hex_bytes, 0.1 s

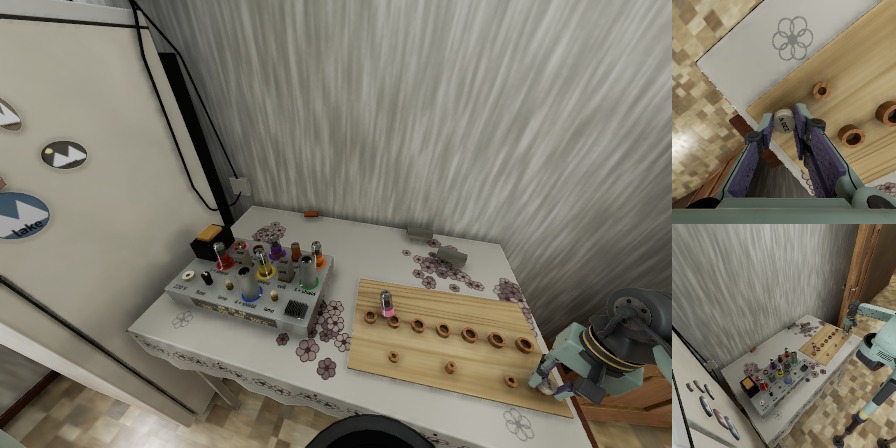R 424 521 156, 0 100 0, -66 0 76, 26. Base. Head 20 38. Camera 563, 0 62 79, 100 0 0

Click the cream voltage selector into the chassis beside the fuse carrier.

80780F787800800800DED800800800800800
